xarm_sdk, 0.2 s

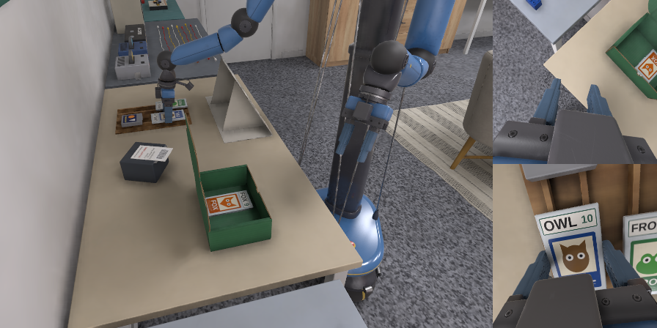R 428 -589 831, 11 -7 -99, -57 -82 0, 79. L 519 232 1038, 51 0 -86, 2 -100 0, 42. Base. Camera 1183 480 1492, -62 -53 -58, -64 76 -1
right.set_servo_cartesian([427.8, -589.0, 831.2, -179.8, -7.8, -34.6])
right.set_gripper_position(718)
left.set_servo_cartesian([519.2, 231.9, 1038.5, 179.7, -30.5, 1.1])
left.set_gripper_position(382)
base.move(0.0, 0.0, 0.0)

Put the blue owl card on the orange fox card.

right.set_servo_cartesian([427.9, -589.0, 841.9, -179.9, -7.8, -34.6])
right.set_gripper_position(678)
left.set_servo_cartesian([519.3, 232.0, 1038.4, 179.7, -30.5, 1.1])
